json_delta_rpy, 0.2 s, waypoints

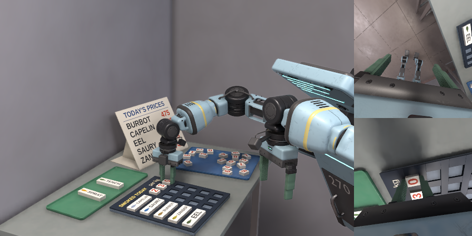R 540 -512 33, 1 -1 -100, -68 74 -1, 33. L 428 62 249, 0 0 -100, 0 -100 0, 110. Base. Camera 1025 956 741, -32 -90 -28, -94 33 0

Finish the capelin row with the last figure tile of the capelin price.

{"right": {"position": {"x": 0.0, "y": 0.0, "z": -1.0}, "grip": 0.39}, "left": {"position": {"x": 0.1, "y": -0.1, "z": -0.1}}, "base": {"forward": 0.1, "left": -0.1, "turn_left": 0.0}}
